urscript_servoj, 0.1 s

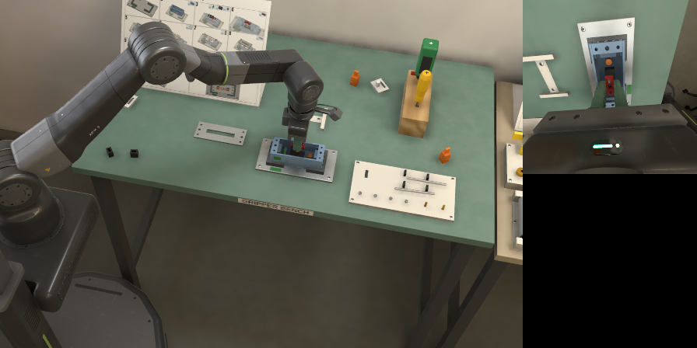R joints 53 65 43 0 71 37, 423 -600 76, 0 0 -100, -100 0 0, 13. Torso joints 509. Base. Camera -688 -703 1432, 59 11 -80, 20 -98 2
servoj([0.9328, 1.1420, 0.7542, -0.0004, 1.2433, 0.6377])
rq_move(224)
set_torso([0.509])
set_base([0.000, 0.000, 0.0000])

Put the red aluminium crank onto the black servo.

servoj([0.9339, 1.1557, 0.7530, -0.0002, 1.2309, 0.6369])
rq_move(255)
